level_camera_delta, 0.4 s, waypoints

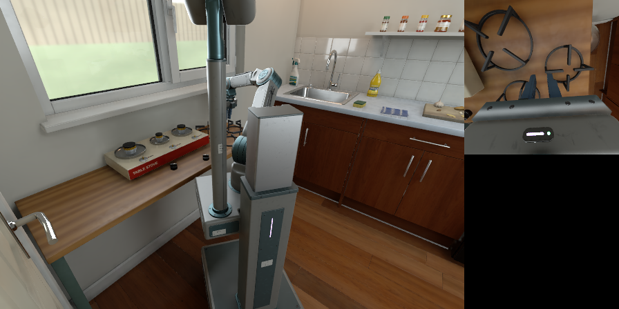R -28 494 1405, -9 99 7, 70 1 72, 22. Base. Camera 605, 0 48 88, 100 0 0

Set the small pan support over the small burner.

R564514538499501498500
